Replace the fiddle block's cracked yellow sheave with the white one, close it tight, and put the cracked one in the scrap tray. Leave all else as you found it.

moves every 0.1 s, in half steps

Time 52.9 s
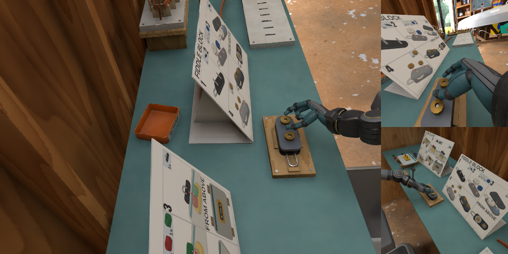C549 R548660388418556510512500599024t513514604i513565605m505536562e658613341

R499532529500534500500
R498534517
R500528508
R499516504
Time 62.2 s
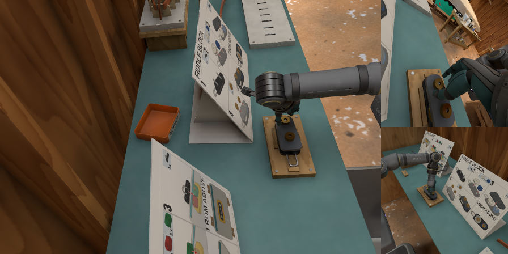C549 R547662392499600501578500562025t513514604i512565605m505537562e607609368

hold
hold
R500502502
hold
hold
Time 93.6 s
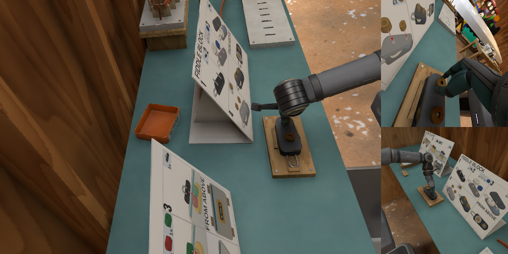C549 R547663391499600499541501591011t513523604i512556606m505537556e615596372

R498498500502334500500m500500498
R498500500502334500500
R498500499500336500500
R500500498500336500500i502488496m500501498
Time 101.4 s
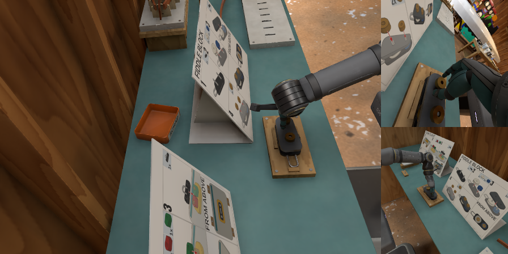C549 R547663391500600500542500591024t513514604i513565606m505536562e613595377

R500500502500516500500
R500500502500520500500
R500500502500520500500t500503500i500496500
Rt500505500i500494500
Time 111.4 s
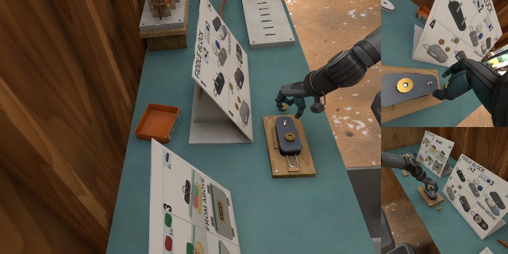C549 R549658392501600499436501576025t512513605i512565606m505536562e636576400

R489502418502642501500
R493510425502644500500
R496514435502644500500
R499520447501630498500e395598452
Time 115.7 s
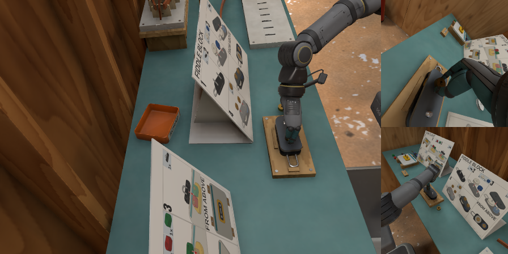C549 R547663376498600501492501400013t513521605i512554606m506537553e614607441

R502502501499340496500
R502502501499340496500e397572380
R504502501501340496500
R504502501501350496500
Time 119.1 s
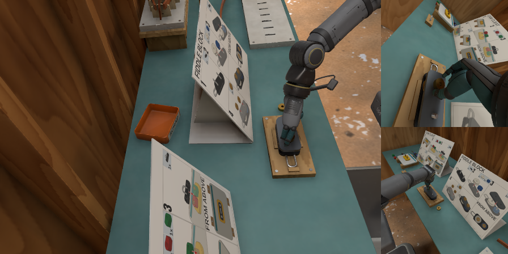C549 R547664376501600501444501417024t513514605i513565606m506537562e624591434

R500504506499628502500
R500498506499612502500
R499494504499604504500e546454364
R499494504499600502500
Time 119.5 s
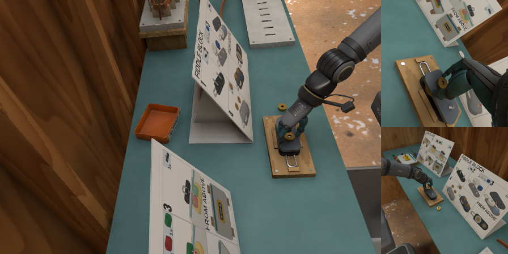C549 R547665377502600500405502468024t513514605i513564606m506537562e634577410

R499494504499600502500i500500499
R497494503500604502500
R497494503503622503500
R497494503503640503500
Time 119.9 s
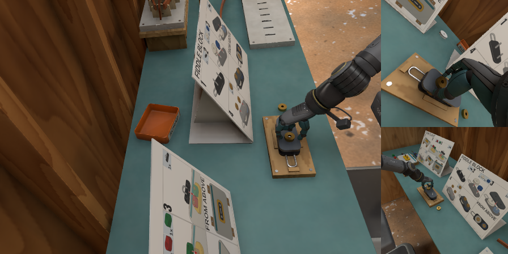C549 R547664377502600499403502523024t513514605i513564605m506537562e635576400

R499494502503654503500
R500496502502660501500
R502498501504662499500
R504500499504664499500
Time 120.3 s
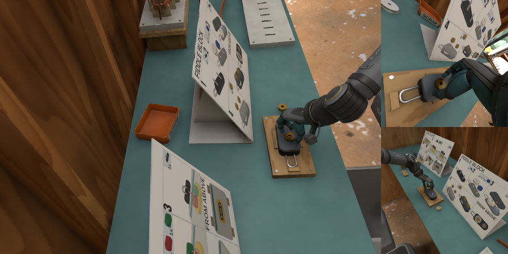C549 R547663377500600498452502588024t513514605i513564605m506537562e622582393

R504500499503664497500
R505502497501662498500
R505502497501662498500
R503502497501646498500
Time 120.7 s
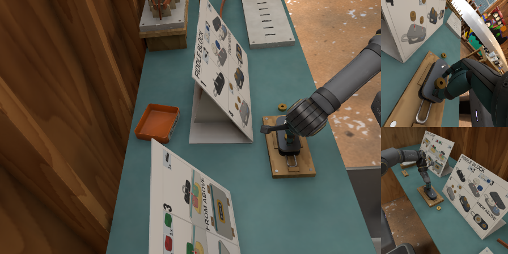C549 R547664377499600499537501593024t513514605i513564605m506537562e608596387

R501500498501602496500
R502500500499556496500
hold
hold
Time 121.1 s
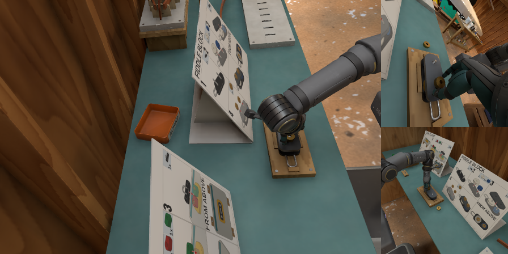C549 R548664376500600500574500567024t513514605i513564605m506537562e602604386

hold
R499498502500510500500
R499498502500518500500e496510491
R497498503500524500500
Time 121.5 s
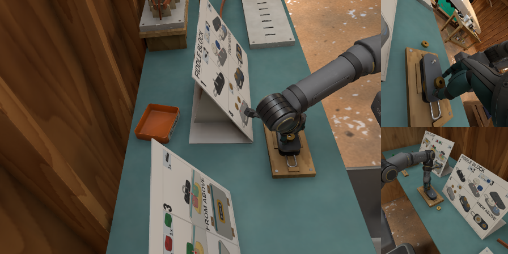C549 R548664377500600500577500564024t513514605i513564605m506537562e601605386

R498500500500522500500t500503500i500498501
R498500500500516500500t500505500i500496501
Ri500496500
Rt499505500i500494500
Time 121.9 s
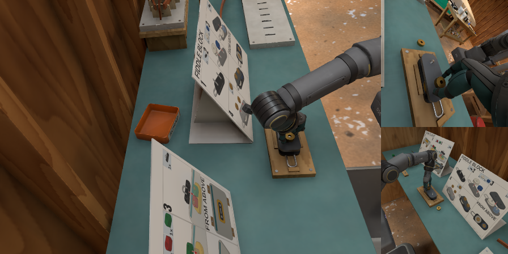C549 R547664377500600500583500556019t513518605i513561606m506537562e600607385

Rt499505500i500494500
Rt500505500i500495500
Rt500505500i500499500
Rt500502499i500496499
Rt501506498i501491498m500500499
Rt501510497i502486497m500500497
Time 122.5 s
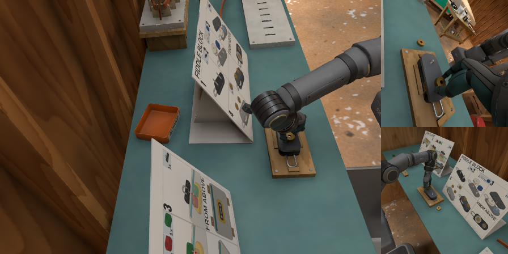C549 R547664377500600500583500556012t513522604i513557606m506537562e600607385

R500498502500492500500t501512497i502486496
R500498502500454500500t501513497i502486496m500500497
R500498502500410502500m500500497
R500498502499372502500i502487496
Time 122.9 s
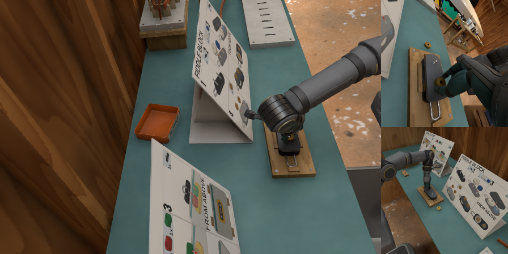C549 R547664377500600500566500575011t513522605i513556605m506537558e602604384

R500498502500354500500m500500497
R499498502500348500500
R498498500502346500500
R498498500500346502500m500500498
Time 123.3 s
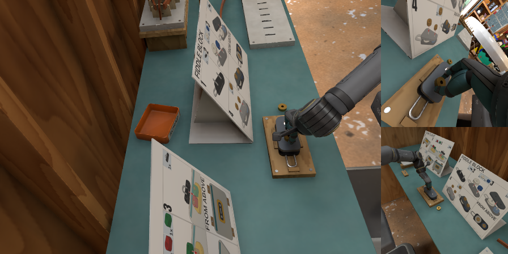C549 R547664377500600499491501600011t513522605i513556605m506537555e615589385

R500498500500346502500
R500498498500346500500
R500500498500346500500m500501499
R500500498500348500500
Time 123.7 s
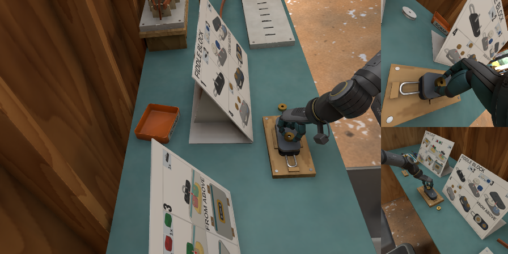C549 R547664377500600500427501568011t512522605i513556605m506537554e629579393

R501500498498352500500
R501498498498368500500
R500498498499388502500e517496549
R498498499499402504500
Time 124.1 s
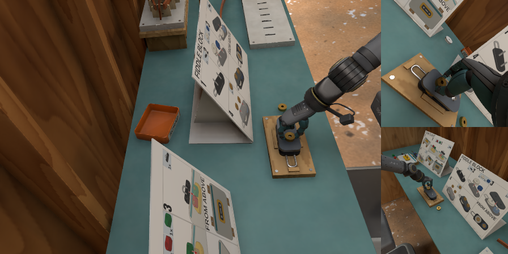C549 R548664377502600500400502495011t512523604i513557605m506538553e637575399

R496500499501406504500
R498500499500400502500
R498498499499392502500
R498496499496380501500
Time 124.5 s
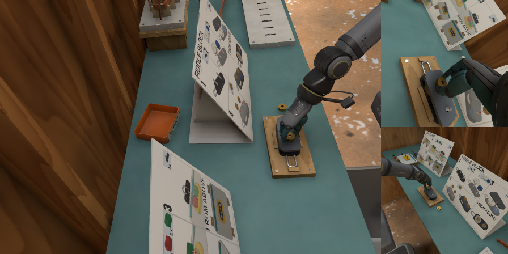C549 R547664377501600502417502445012t512523605i513556605m506538553e633578413

R498494499496366501500
R498496499496354501500
R498496499496348501500
R500500500498346499500
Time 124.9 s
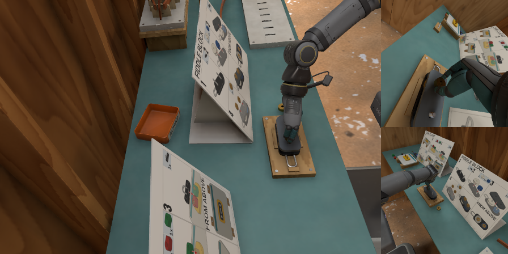C549 R547663376499600500478500402012t513521605i513555605m506538553e621593433

R500502502500346498500i501489497m500500499
R502504501501344498500
R502504501501344498500
R502504501501344498500
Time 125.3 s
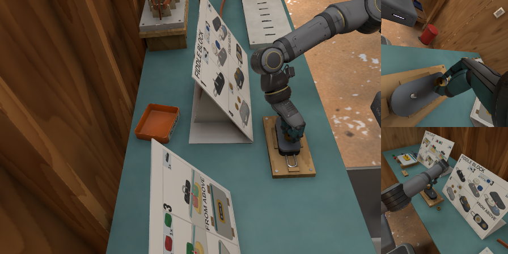C549 R547663376498600499557500418012t514522605i512555605m506538552e604610429

R502504501503346497500
R504502501503378497500
R504500499503424497500
R504500501
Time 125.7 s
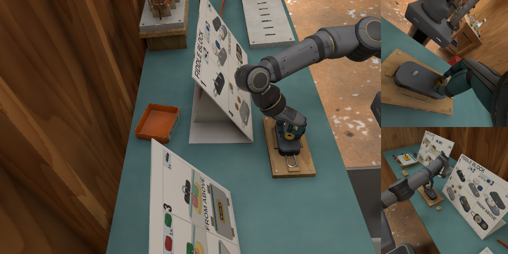C549 R547663376499600498593500464012t515522605i512556605m506538552e595618412

hold
R502500501504496499500
Rt498513496
hold
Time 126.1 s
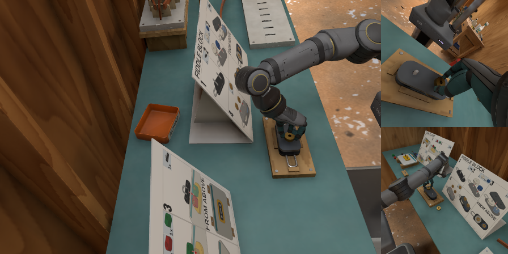C549 R547663376500600499595500469012t514522605i512556605m506538552e594618411

Rt498509498i501492498
Rt500502500i500498500
Rt501499500i500501500
Rt501499500i500502500
Rt500498500i500502500
Rt500498500i500503500
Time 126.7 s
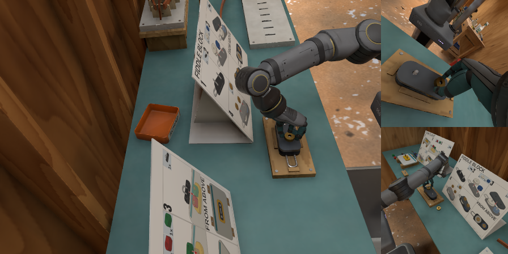C549 R547663376500600500595500469016t514519605i512558606m506538552e594618410

Rt500494500i500506500m500499502
Rt499494500i500506500m500499506
Rm499499507
Rt499498500m499500507
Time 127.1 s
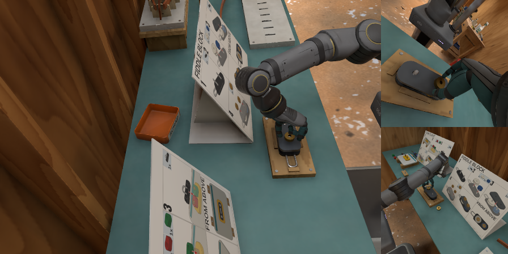C549 R547663376500600500595500469023t514514605i512564606m506536557e594618410

hold
Rm500500503
hold
hold
R500500500500514500500
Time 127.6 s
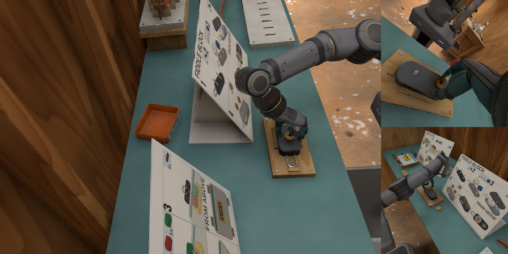C549 R547663376500600500595500469024t513513605i512564606m505536562e594618410

R498500500500558500500e513490552
R498500500500604500500
R499498502500640500500
R498496500498656500500
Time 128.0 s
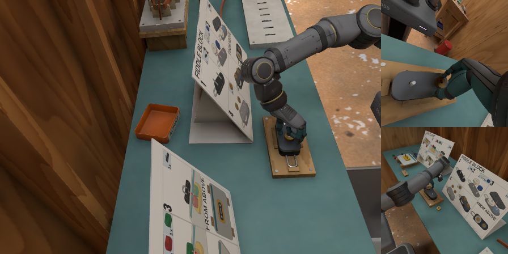C549 R547664376499600501567501426024t513513605i512564606m505536562e598615421

R498494500498662499500
R499496502496664499500
R499498502496664499500
R499500504496664501500
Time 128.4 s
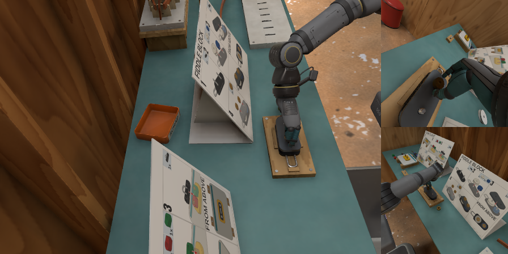C549 R547663376500600501498501400024t513513605i512564606m505536562e614601434

R501502504498664500500
R501504506498658500500
R501504506498638500500
R500500506499616502500
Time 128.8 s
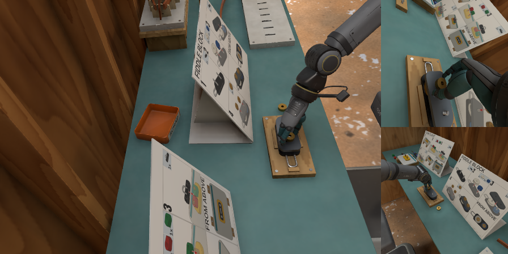C549 R547664376502600501419502441024t513513605i512564606m505536562e629582421

R498496507499600502500
R497492505501594504500
R499492502500592502500
R499492502501590504500
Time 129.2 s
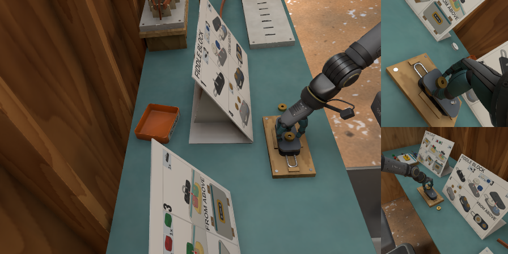C549 R547664377502600500401502488024t513513605i512564606m505536562e635576403

R499492502501594504500
R497492503501612504500
R497494503503634503500
R497494503503652503500e433532457
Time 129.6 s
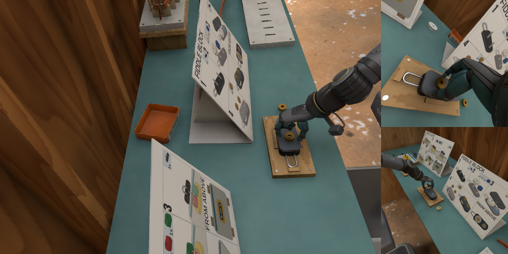C549 R547664377502600499407502538024t513513605i512564606m505536562e634577396

R499496502502660501500
R500496502502662501500
R504498499502664500500
R505500497504664499500
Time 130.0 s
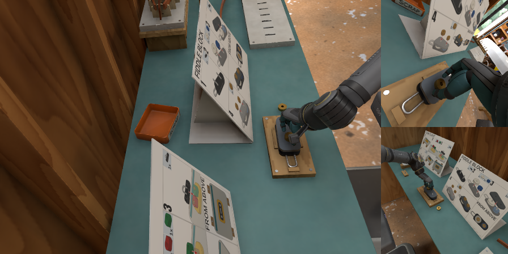C549 R547663377499600498479502598024t513513605i512564606m505536562e621584388

R505502497503662497500
R503502497501662498500
R503500497501652498500
R501500498500612498500
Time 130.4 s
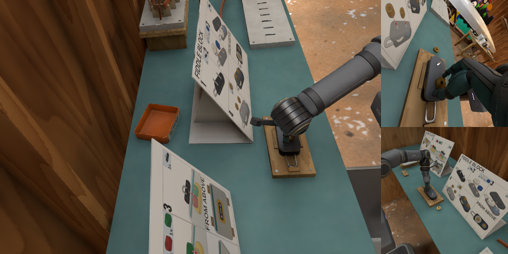C549 R547663377499600500560501580024t513513605i512564606m505536562e607599383

R502498500499566496500
hold
R500498502500508498500
hold
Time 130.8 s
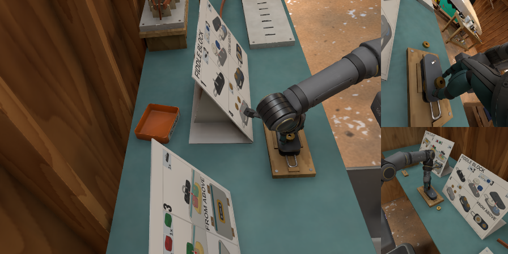C549 R547663377500600500575500567024t513513605i512564606m505536562e602605383

R500500502
R500500502500504500500
R500500502500512500500
R500500500500520500500
R500500500500522500500
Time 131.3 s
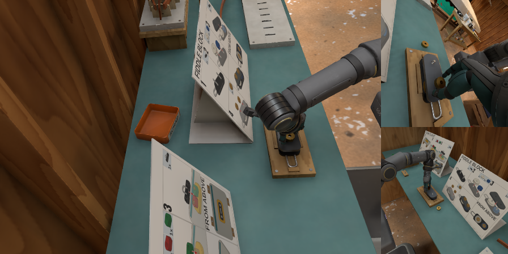C549 R547663377500600500577500563024t513513605i512564606m505536562e602606383

R500498500500518500500t499506500i500494500
R500498502500512500500
Rt499506500i500494500
Rt500506500i500493500
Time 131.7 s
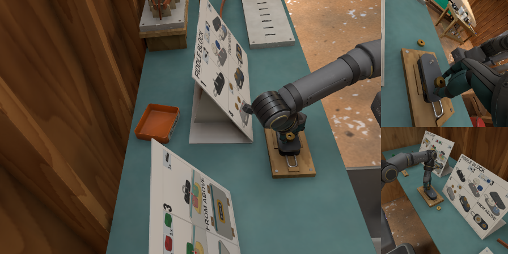C549 R547663376500600500582500557017t512519605i512559606m505536562e601607384

Rt500506500i500493500
Rt500506499i500498499
Rt501504499i501495499
Rt501508497i502490497m500500499
Rt501512496i502485496m500500497
Rt501513497i502485496
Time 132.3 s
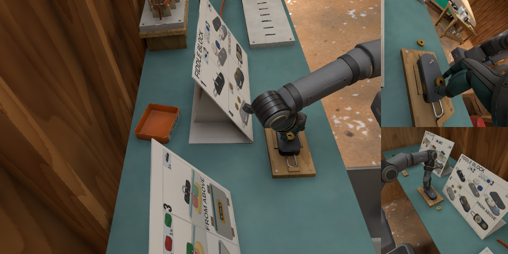C549 R547663376500600500583500556012t513522604i513556606m505536561e601607384

R499500502500476500500t501513497m500500497
R499498502500432500500m500500497e528458497
R499498502500388500500
R499498502500360500500m500500497
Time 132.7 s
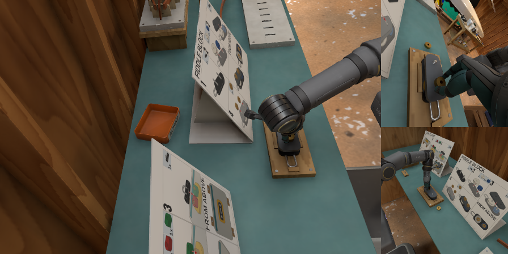C549 R547664377500600500565500576011t513522605i512556606m505537557e604602383

R499498502500350500500
R498498500500348500500
R498498500500346500500m500500498
R500498500500346502500
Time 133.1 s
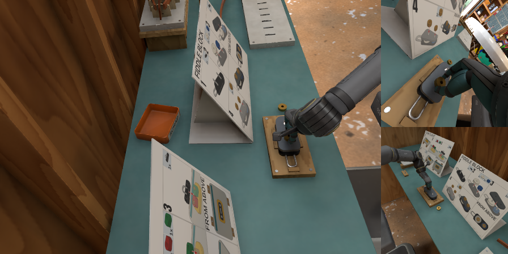C549 R547663377500600500490500600011t512522605i512556606m505537555e617588386

R500500500500346502500
R500500498500348500500m500501499
R501500498500352500500
R501500498500358500500
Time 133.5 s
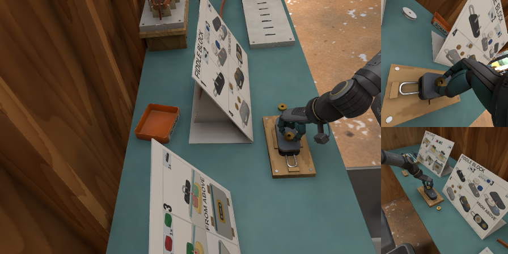C549 R547663377501600500420500560012t512522605i512556606m505537553e631578393

R501500498498368500500
R499500496498384500500
R500500498499398502500
R498500499499408502500e494504557
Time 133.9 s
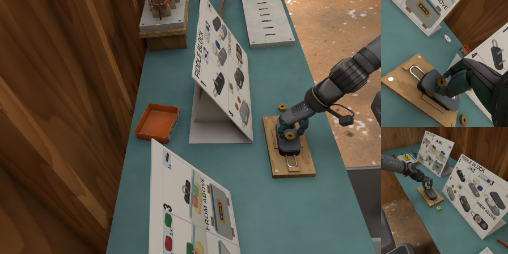C549 R547664377502600500400502498011t511523604i512556606m505537553e637575399

R498500500500408502500
R496500499500402502500
R498498499498392500500e454544634
R497496497496378501500
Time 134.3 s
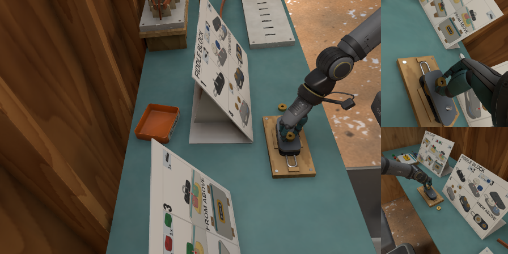C549 R547664377501600502414502450012t512522605i512556606m505537553e633578412

R498494499496364501500
R498496499496354501500
R498496500496348501500
R500500500498346499500
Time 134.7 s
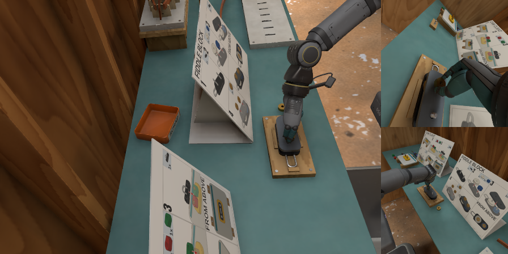C549 R547663376500600501461501408012t512521605i513554606m505537553e621593432

R500502502500344498500
R502504501500344498500
R503504503502346500500
R503504503502346500500
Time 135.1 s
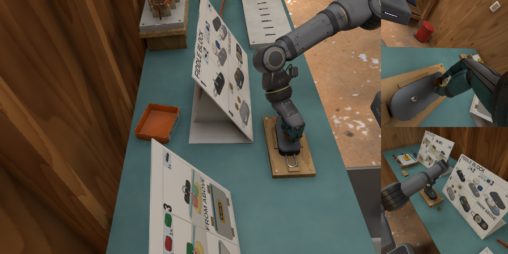C549 R547663376499600499541500409013t513521605i513554606m505537553e604609428

R502502501504348499500
R504502501503382497500
R504500501505428497500
hold
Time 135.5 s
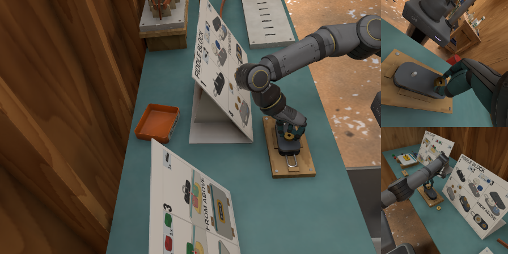C549 R547663376499600498592500461012t514521605i513555606m505537553e595617412

R502500501
hold
hold
Rt499509498i501493498
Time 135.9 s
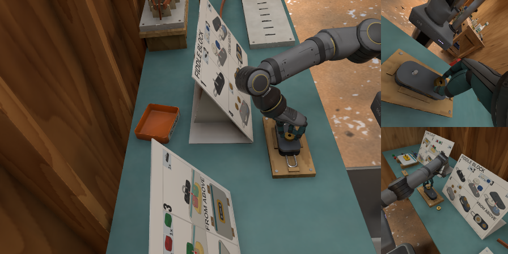C549 R547663376500600500595500469012t514521605i513555606m505537553e594618410

Rt500501500i500499500
Rt500499500i500501500
Rt500498500i500501500
Rt500498500i500502500
Rt500497500i500502500
Rt499494500i500507500m500499503
Ri500507499m500500505
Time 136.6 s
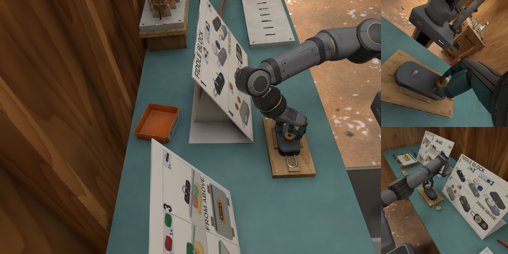C549 R547663376500600500595500469019t514517605i513559606m505537554e594618410

Rt499497499m500500505
Rm500500505
Ri500501500m500500504
Rm500500503
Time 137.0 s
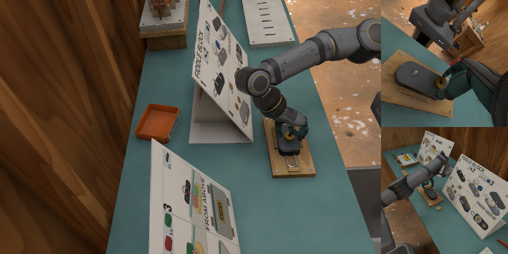C549 R547663376500600500595500469024t513514604i513564605m505537560e594618410

R500500500500518500500m500500502
R498500500500562500500
R498498500498608500500
R497498503498642500500e562446621
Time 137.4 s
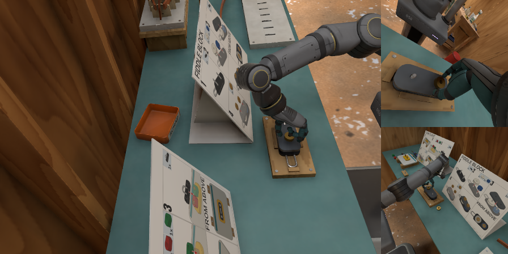C549 R547664376499600501585501447024t513514604i513565605m505537562e596615415

R499496502498656499500
R498496500498662499500
R498496500496664499500
R499498502496664501500
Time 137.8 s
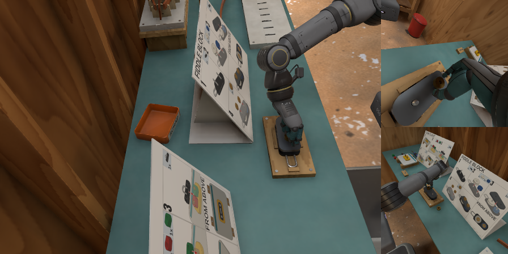C549 R547663376500600501528501404024t513514604i513565605m505537562e610603432

R499500504496664501500
R501502506498664500500
R501504506498656500500
R500504506498636500500
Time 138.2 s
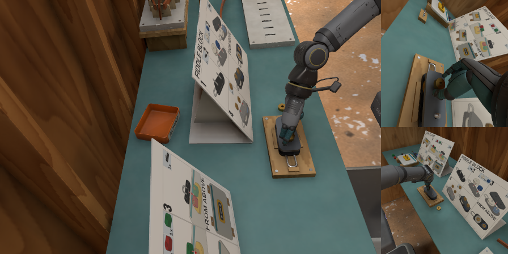C549 R547663376501600501444501417024t513514604i513565605m505537562e627585425

R500500506499614502500
R499496504499600502500
R499492502500594502500
R498490500500592502500
